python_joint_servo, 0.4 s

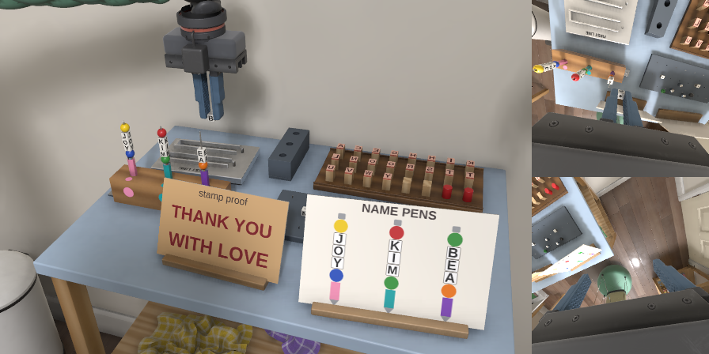R joints 121 50 -96 103 -67 102 -125, 717 -255 328, 0 0 -100, 0 -100 0, 110. L joints 123 52 -114 105 -71 87 -118, 750 296 194, 0 0 -100, 23 -97 0, 11. Torso joints 486. Camera 154 -184 553, 71 46 -54, 52 -85 -3
right.servo_j([2.104, 0.868, -1.683, 1.799, -1.172, 1.777, -2.189])
right.gripper.move(0.110)
left.servo_j([2.142, 0.905, -1.992, 1.831, -1.236, 1.517, -2.062])
left.gripper.move(0.011)
torso.move(0.486)

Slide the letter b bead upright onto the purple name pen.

right.servo_j([2.104, 0.867, -1.683, 1.798, -1.172, 1.777, -2.189])
left.servo_j([2.152, 0.946, -1.998, 1.847, -1.245, 1.529, -2.101])
left.gripper.move(0.000)
